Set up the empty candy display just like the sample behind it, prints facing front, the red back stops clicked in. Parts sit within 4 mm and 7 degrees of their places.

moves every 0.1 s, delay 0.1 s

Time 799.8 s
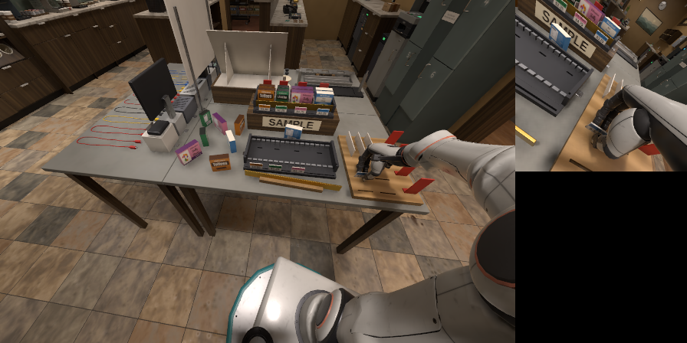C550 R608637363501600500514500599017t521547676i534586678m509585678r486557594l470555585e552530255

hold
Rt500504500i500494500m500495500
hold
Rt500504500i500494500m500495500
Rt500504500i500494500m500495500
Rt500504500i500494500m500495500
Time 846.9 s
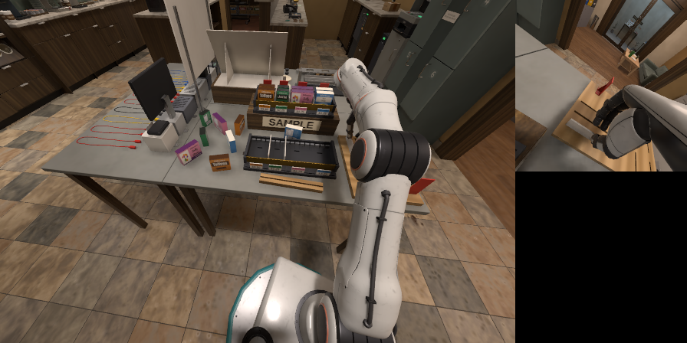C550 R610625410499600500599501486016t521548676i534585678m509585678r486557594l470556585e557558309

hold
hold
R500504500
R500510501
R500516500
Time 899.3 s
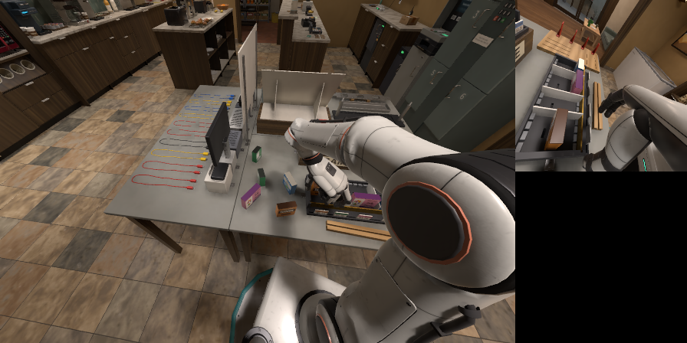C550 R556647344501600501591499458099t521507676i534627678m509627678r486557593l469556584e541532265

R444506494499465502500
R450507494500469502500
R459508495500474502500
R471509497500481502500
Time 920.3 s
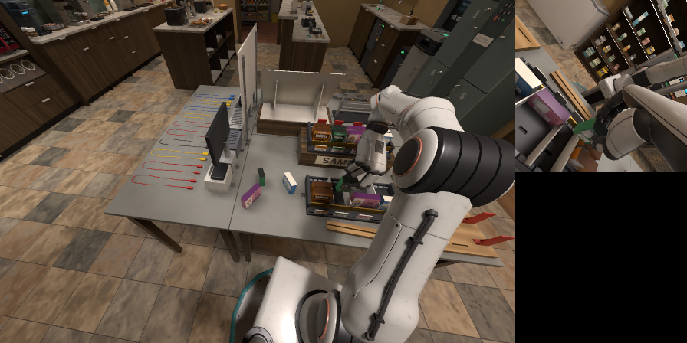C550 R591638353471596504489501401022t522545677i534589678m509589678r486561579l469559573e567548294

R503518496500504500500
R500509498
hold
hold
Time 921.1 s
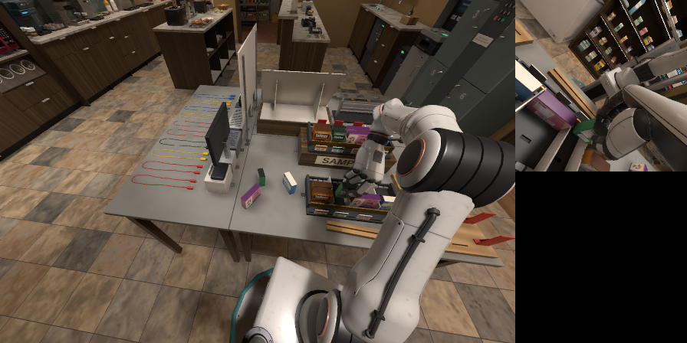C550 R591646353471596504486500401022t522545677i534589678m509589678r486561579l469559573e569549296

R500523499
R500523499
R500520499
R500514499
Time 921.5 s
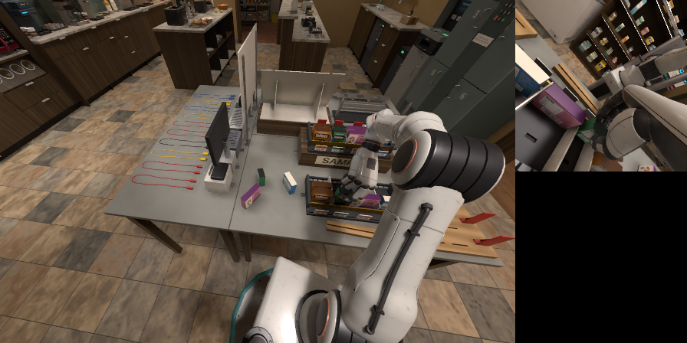C550 R591656353471596503486499401022t522545677i534589678m509589678r486561579l469559573e570552299

R500510498
hold
R500500499
hold
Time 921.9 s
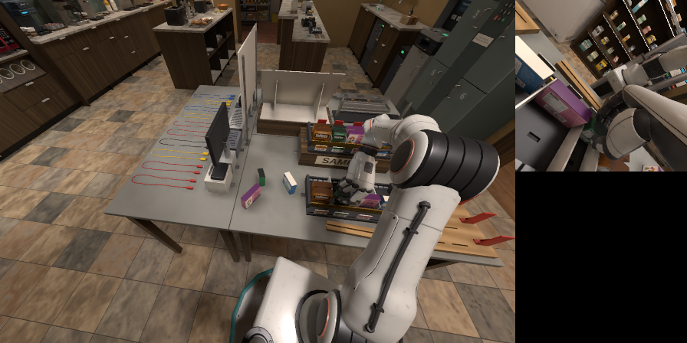C550 R591659352472596504486500401022t522545677i534589678m509589678r486561579l469559573e570553299

hold
Rt500509498i499495499m500495498
Rt500501500i500499500m500499500
Rt500499500i500501500m500501500
Rt500499500i500502500m500502500
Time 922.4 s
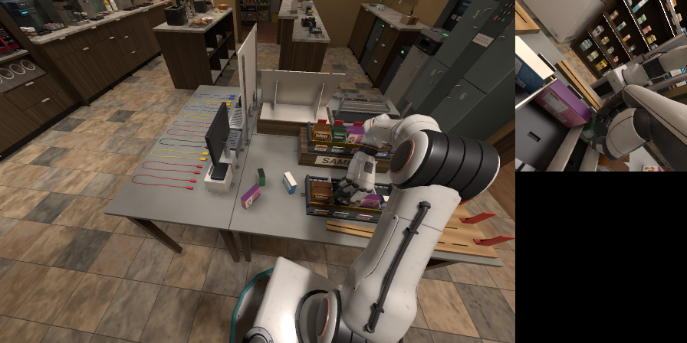C550 R591659353472596504486500401025t521543677i534589678m509589678r486561579l469559573e570553299

Rt500499500i500503500m500502500
Rt500498500i500503500m500503500
Rt500496500i500504500m500504500
Ri500501500r500500501l500500501
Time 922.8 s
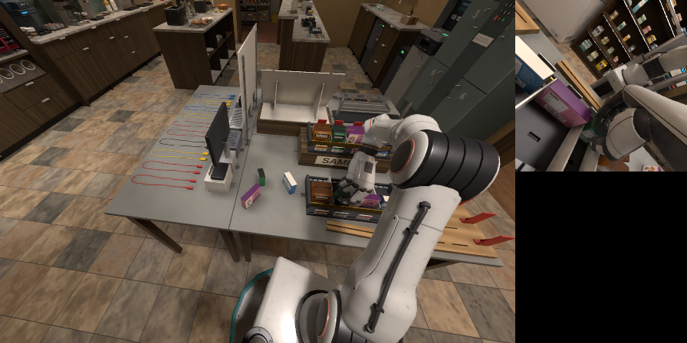C550 R591659353472596504486500401031t521541677i534593678m509593678r486561579l469559573e570553299

Rr500499502l500500504
Ri501500500r500497509l501497507
R500496499i500501500r500498506l501498504
R500491499r500496506l501497506
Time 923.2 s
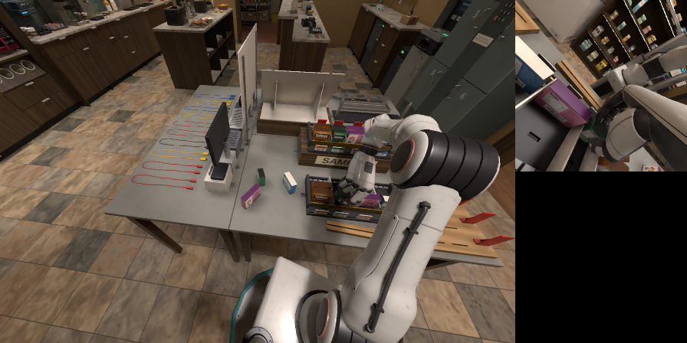C550 R591658352472596503486500401034t521539677i534594678m509595678r486558586l469557579e570552299

R500486499r500498505l501499505
R500483499l501499505
R500487499r500500503
Rr500501502
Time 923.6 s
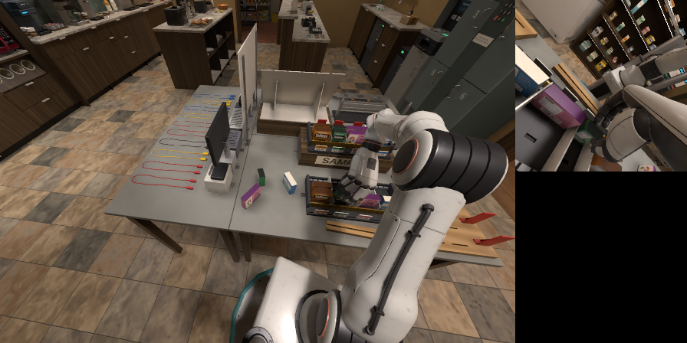C550 R592652352472596504486500401035t521539677i534595678m509595678r486556591l470556584e569551297

R500498500r500501502l500500501
hold
R500499499
R500496498t500495500i500505500m500505500
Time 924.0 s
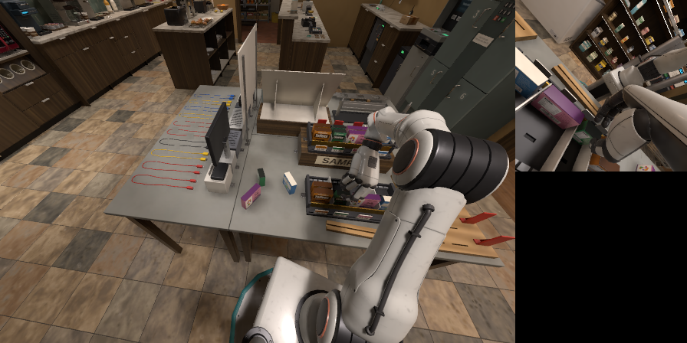C550 R592652353472596504486500401035t521539677i534595678m509595678r486557593l470556585e569551297

R500489499t500489500i500510500m500510500
R494483502500499499500t500485500i500515500m500515500
R484481506500496498500t500483500i500517500m500517500
R471485511500493496500t500482500i500517500m500517500
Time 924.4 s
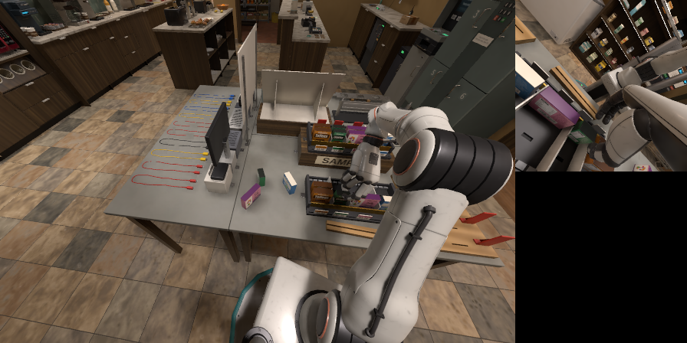C550 R588646354473596503489500401065t521524677i534610678m509610678r486557593l470556585e567549296

R460492517500490494500t500483499i500516500m500516499
R453499519500489493500i500511500
R452503519500489493500t500494500m500506500
R453504519501489493500t500498500
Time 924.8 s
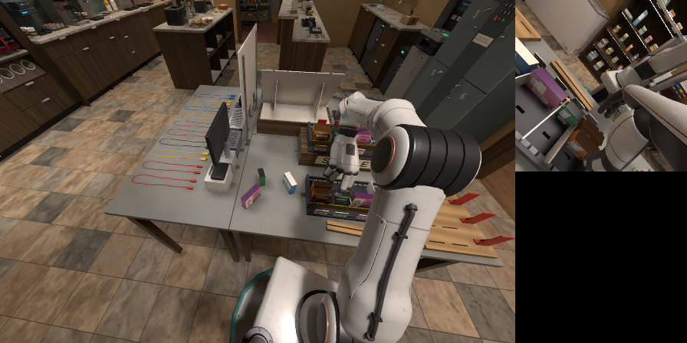C550 R570645362483598499505500400098t521507676i534626678m509626678r486557593l470556585e556549299

R454504519501488494500
R454505518501488494500
R454507518502489494500
R458508517503490495500
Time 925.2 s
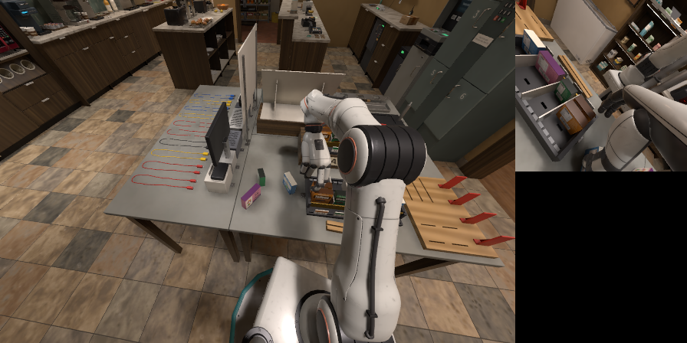C550 R551648370493600498522499402099t521507676i534626678m509627678r486557593l470556585e544553305

R464508514503491496500
R473508510502493497500
R482509507502496498500
R490507503501498499500
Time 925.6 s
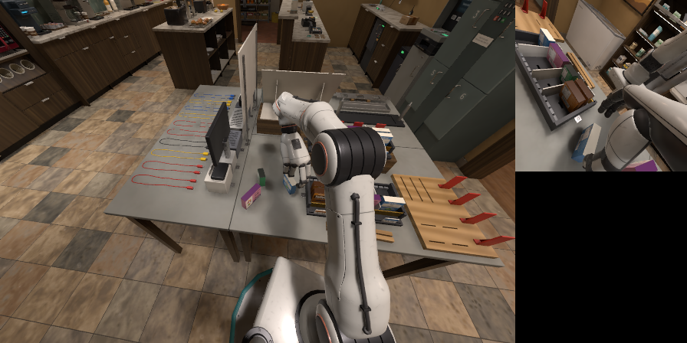C550 R538652376500600499532499405099t521507676i534626678m509627678r486557593l470556585e536557308

R497502501
R501499499501500501500
hold
hold
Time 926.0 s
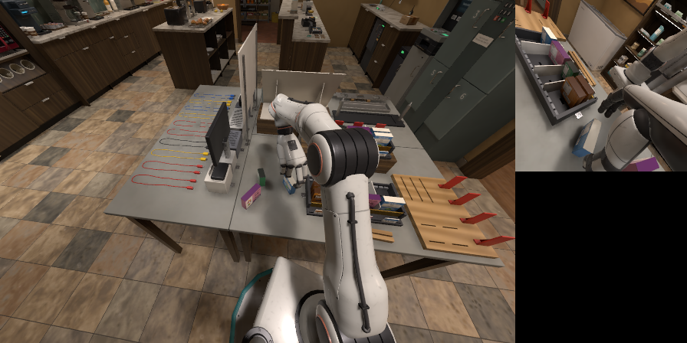C550 R537653376500600500533500406099t521507676i534626678m509627678r486557593l470556585e536557309

R500505498500499501500
R499510498
R499515498501499500500
R500516498501499500500
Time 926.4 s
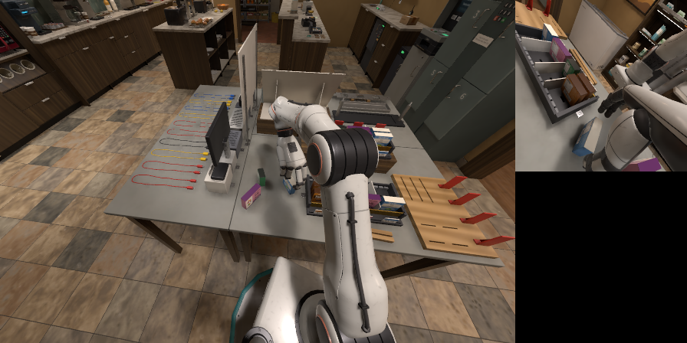C550 R537657376499600500534501406099t521507676i534626678m509627678r486557593l470556585e535558309

R501513498
R501508499
R500504499
hold
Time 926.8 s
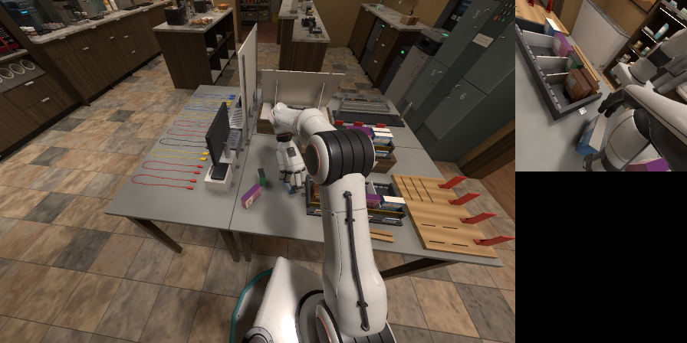C550 R537662376499600501535501406099t521507676i534626678m509627678r486557593l470556585e535559310

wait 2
Rt500506500i500495500m500495500
hold
Rt500506500i500495500m500495500
Rt500505500i500495500m500495500
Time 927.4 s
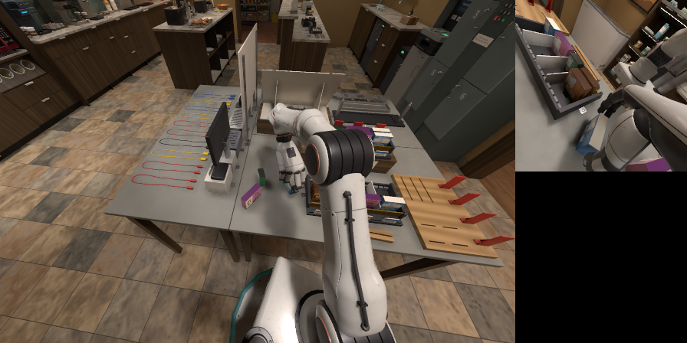C550 R537662376499600501535501406090t521512676i534622678m509623678r486557593l470556585e535559310

Rt500505500i500495500m500495500
Rt500504500i500495500m500495500
Rt500504500i500495500m500495500
Rt500499500i500501500m500495500
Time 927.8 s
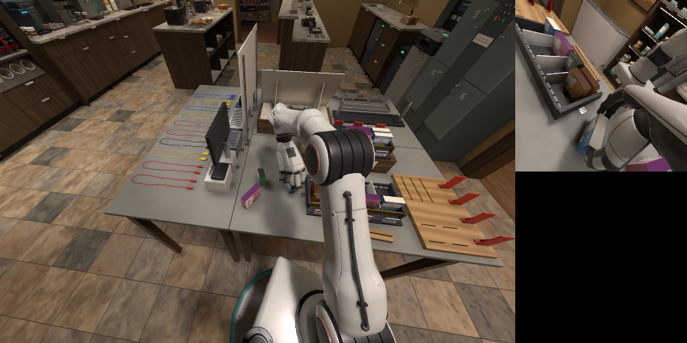C550 R537662376499600501535501406079t521516676i534616678m509616678r486557593l470556585e535559310

Rt500507500i500497500m500497499r500500499l501500499
Rt501515499i499494500m500495499r500500496l501500496
Rt501523498i499490499m500492498
Rt501520498r500500496l501501496
Rt501521498i499489499m500489498r500500496l501501496
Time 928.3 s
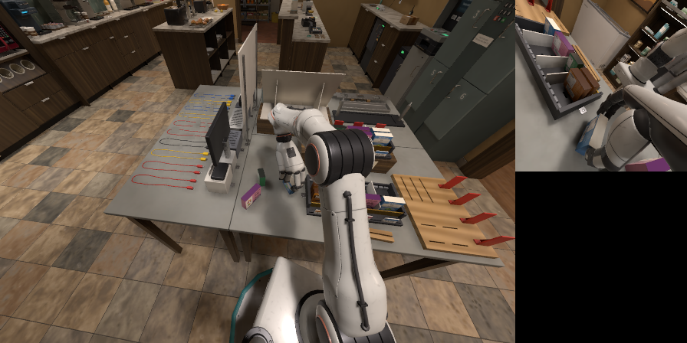C550 R537662376499600501535501406076t521518677i533616678m509616678r486557589l470556581e535559310

Rr500500496
Rr499501496l500501497
Rr499501496l500501497
hold
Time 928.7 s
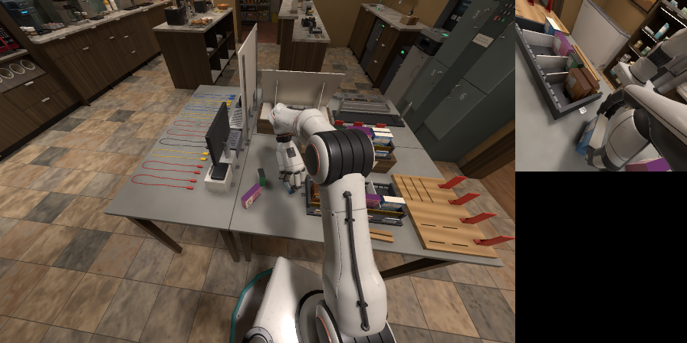C550 R537662376499600501535501406076t521518677i533615678m509616678r486557584l470558576e535559310

R501494498r500501496l500501497
R501487498
R502476499
R504464499500499500500r499502499l500501498
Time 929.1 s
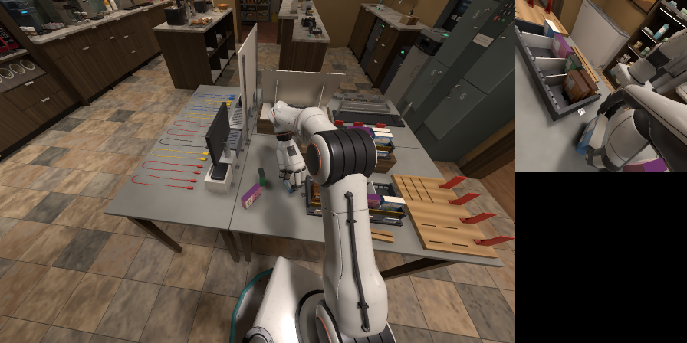C550 R537656376499600501535501406076t521518677i533615678m509615678r486558581l469559574e536557308

R510457497500497500500
R518455496500495500500
R528459494500492500500i500489499r500502499
R537467492499489499500
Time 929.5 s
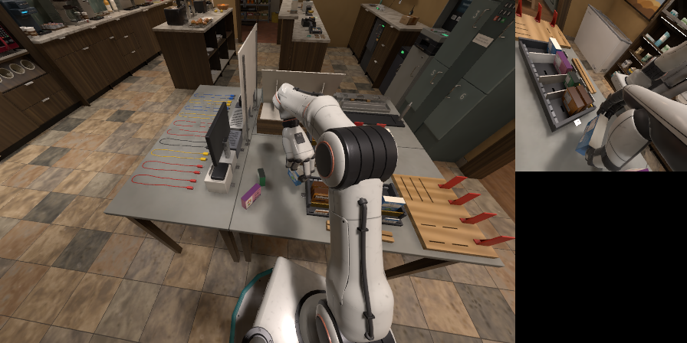C550 R544638374498600502542502409076t521518677i533615678m509615678r485560580l469560572e539550301

R545477490499487499500
R549487489500486499500
R552493489500485499500
R553497489500485499500
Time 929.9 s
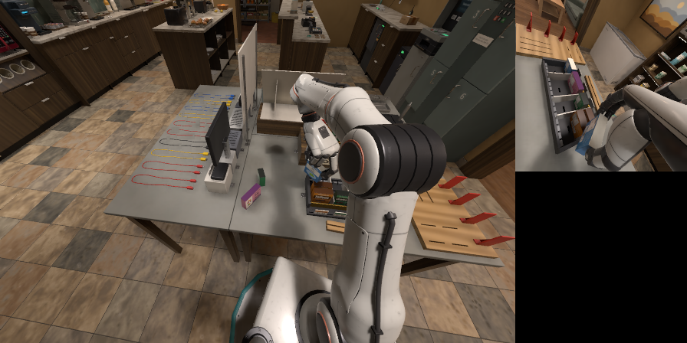C550 R565631370498600501560502420076t521518677i534615678m509615678r486561579l469560572e544544293

R553500489500485499500
R552501488500485499500
R552500488500484499500
R553499488500484498500
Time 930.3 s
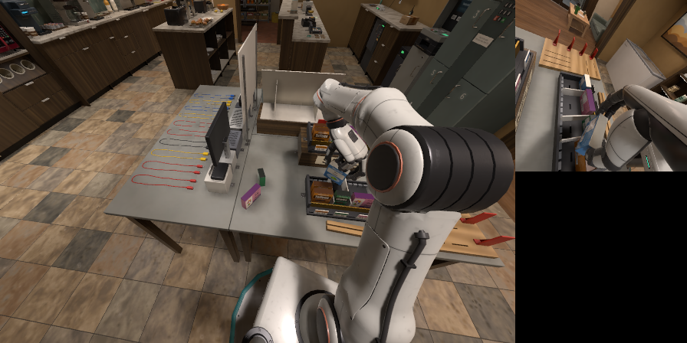C550 R587632366497600500577503436076t521518677i534615678m509615678r486561579l469560572e549539284

R553500489501485498500
R553500489501485499500
R553500489501485499500
R553500488501485498500
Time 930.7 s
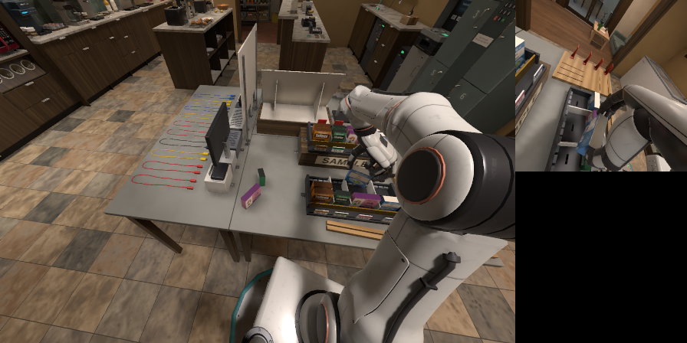C550 R610632362497600500589503455076t521518677i534615678m509615678r486561579l469560572e554536277

R552501489501484498500
R551501489501485498500
R548502489501486498500
R542504491501488499500
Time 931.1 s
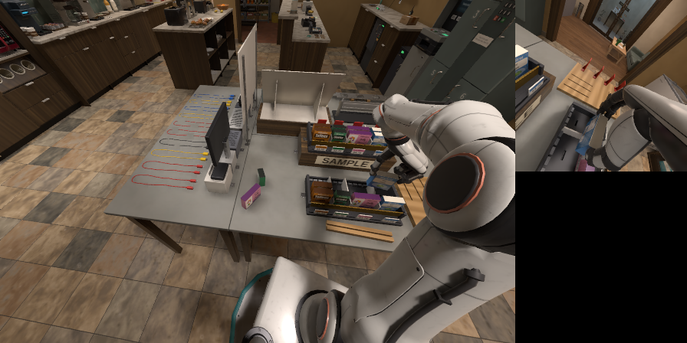C550 R632633357497600500597503477076t521518677i534615678m509615678r486561579l469560572e558535272

R534506493501490499500
R524508495501493498500
R513507496501496498500
hold
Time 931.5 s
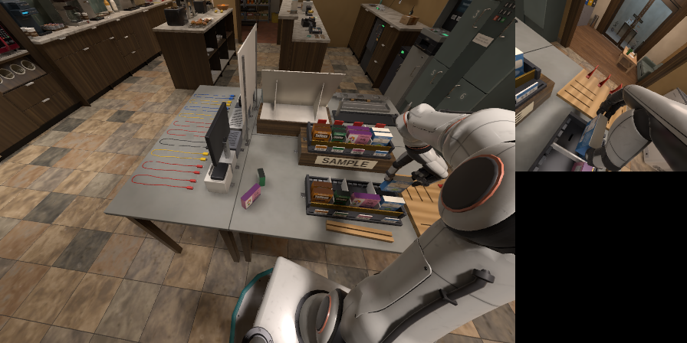C550 R643636355497600500599503488076t521518677i534615678m509615678r486561579l469560572e561535272

hold
hold
hold
R499504498500500499500
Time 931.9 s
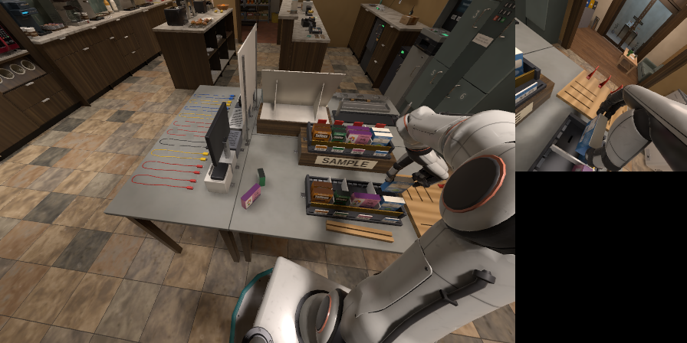C550 R643636355498600500599502488076t521518677i534615678m509615678r486561579l469560572e561535271

R499510497500501498500
R499517497
R500523499
R500527499
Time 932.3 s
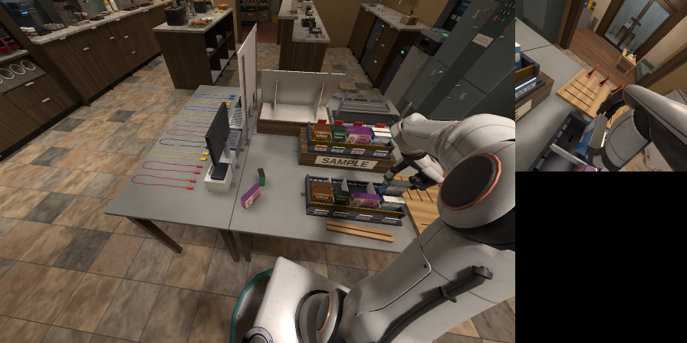C550 R643644355500600500599500487076t521518677i534615678m509615678r486561579l469560572e562536273

R500528499
R499524499t502521497
R499520498
R500514499
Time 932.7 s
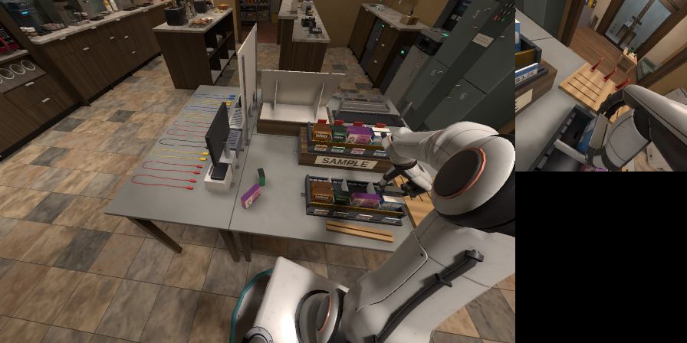C550 R643655355500600500599500487076t522518677i534615678m509615678r486561579l469560572e564538277

R500509499
R499504499
hold
hold
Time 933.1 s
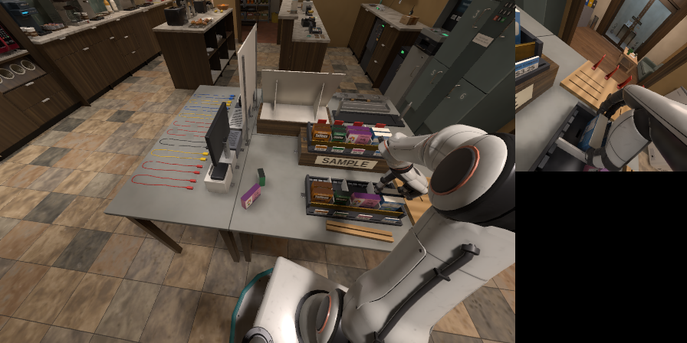C550 R643658355500600500599500487076t522518676i534615678m509615678r486561579l469560572e565539279

R500500499
Rt501516499i499492500m499492499
Rt500505500i500497500m500497500
Rt500499500i500501500m500501500
Rt500499500i500501500m500501500
Rt500499500i500502500m500502500
Rt500499500i500502500m500502500
Rt500495500i500505500m500505500r500499502l500499502
hold
Rt500497500i500502500m500502500r500497508l501497507
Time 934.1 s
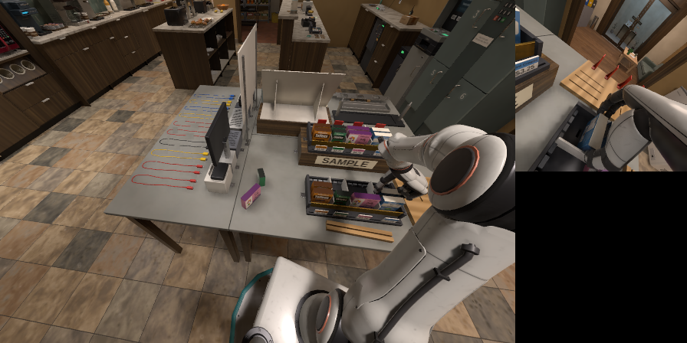C550 R643658355500600500599500487086t522513677i534620678m509620678r486560580l468559573e565539279

Rr500498506l501498504
R499498499r500496506l501498508
R499493499t500501500r500498505
R500488499l501499506
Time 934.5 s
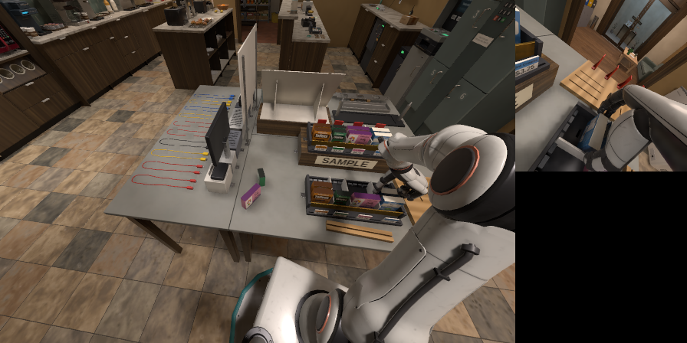C550 R643658355500600500599500487089t522511677i534621678m509621678r486556588l469556580e565538278

R500484499r500500503
R500484499r500501502
R500489500r500501502
Rr500501502
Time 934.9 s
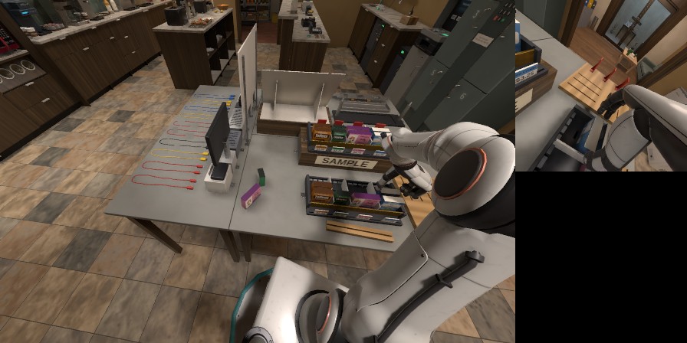C550 R643651355500600501599500487088t522512677i534621678m509621678r486556592l470555584e563537276

R500499499
hold
R500498499t500503500i500497500m500497500
R500491499t500509500i500491500m500492500
R497482500500498500500t500512500i500488500m500488500
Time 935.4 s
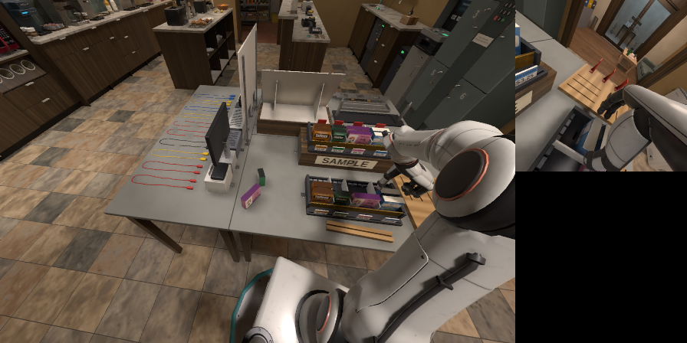C550 R643651355500600500599500487085t522513677i534620678m509620678r486557594l470555585e563537275

R486479502500490500500t500511500i500488500m500488500
R472481505500481500500t500510500i500488500m500488500
R460487507500472500500t500509500i500494500m500494500
R453494509500466501500t500508500i499495500m500495500
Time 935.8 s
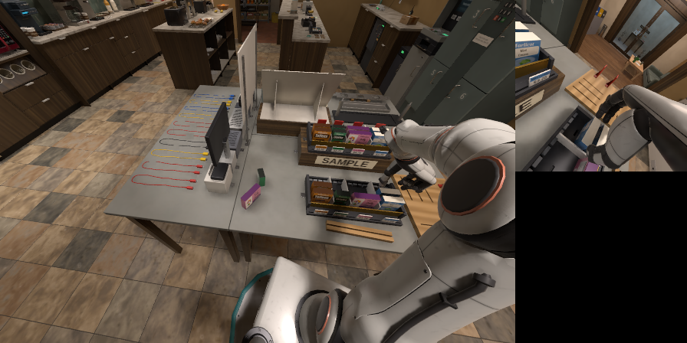C550 R635643357500600500600500507056t522527677i534604678m509604678r486557594l470555585e556533266

R449500510501464501500t500502500i499496500m500496500
R449501509501464501500t500498500i500499500m500499500
R452502508501466502500t500504499i500497499m500497499r500500499l500500499
R455502508501468502500t500502500i500499500m500499500r499500500l501500500
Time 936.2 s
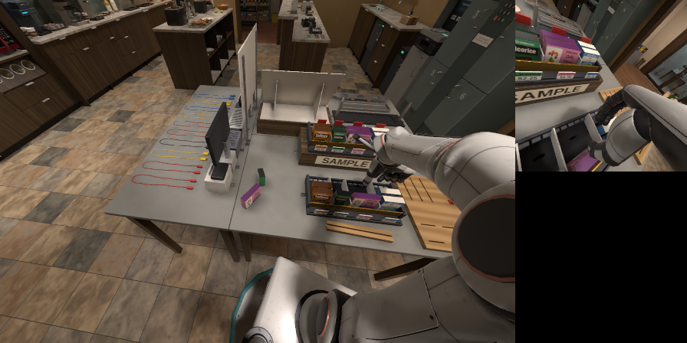C550 R613643361501600499582500558049t522531677i534601678m509601678r486557594l470555585e550530255

R460502508501471502500t500505499i500497499m500497499r500500499l500500499
R466501507501475502500t500510498i499495499m500494498r500501496l500501497
R470502506501478502500t499500500i500501500m500501500r500500501l500500501
R471502506501480503500m500502501r500500502l501500501
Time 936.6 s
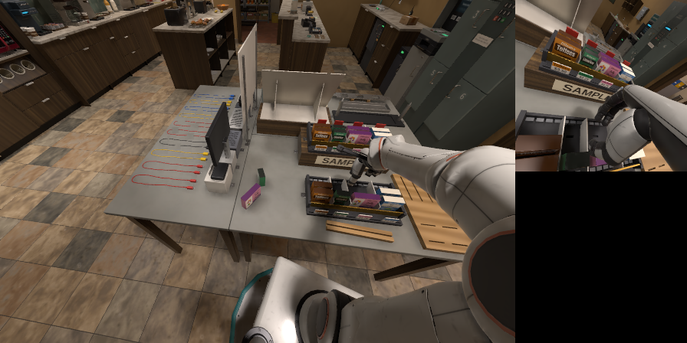C550 R597643364501600499552500586036t522539675i533596677m509596676r486557591l469556583e548530251

R470501506501480503500
R471501506501479502500
R471501506501479502500
R468501506500478502500
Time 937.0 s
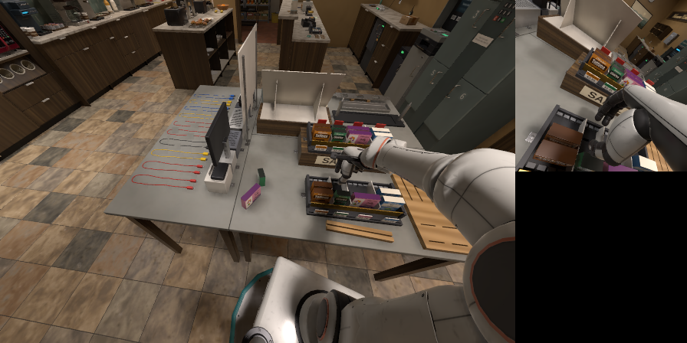C550 R584644367501600499523501597044t521534676i533600678m509599678r486557594l470556584e548530251

R465501507501476502500
R463501508501474502500
R459502509501470502500
R452502510500466502500
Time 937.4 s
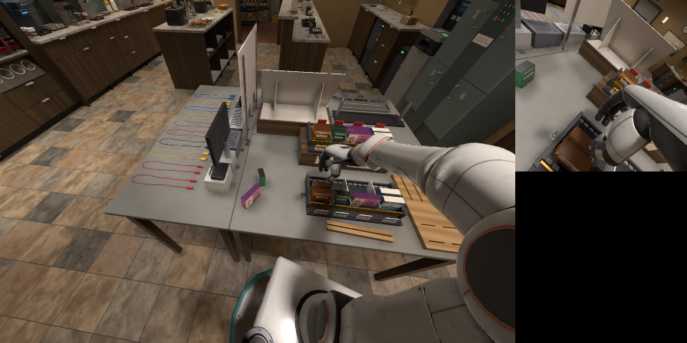C550 R569645370501600499485501599044t521534676i533600678m509599678r486557594l470556584e549530255

R448502510500464503500
R448503510500463503500
R449503511500463503500
R448503511500463503500
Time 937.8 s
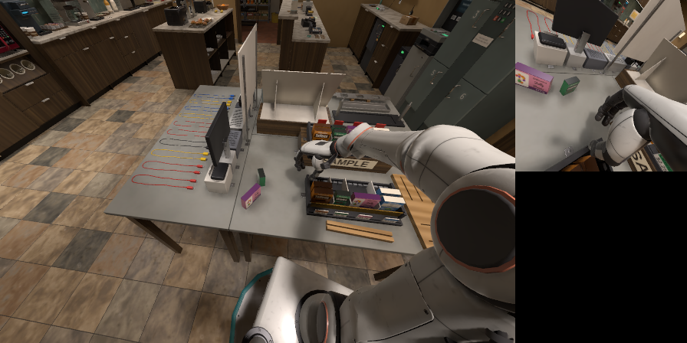C550 R547646375502600499436502576044t521534676i533600678m509599678r486557594l470556584e550533268

R448503510500464503500
R448503510500463503500
R450503510500464502500
R451504510500465502500
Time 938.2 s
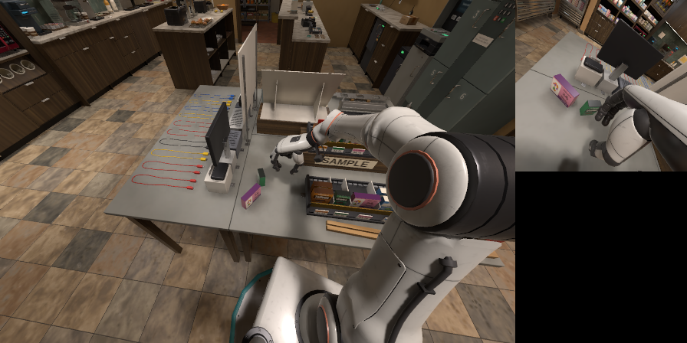C550 R524648380501600500405501530044t521534676i533600678m509599678r486557594l470556584e548539285

R455505508499469502500
R463507507499474502500
R473509505500480502500
R482510502500487502500
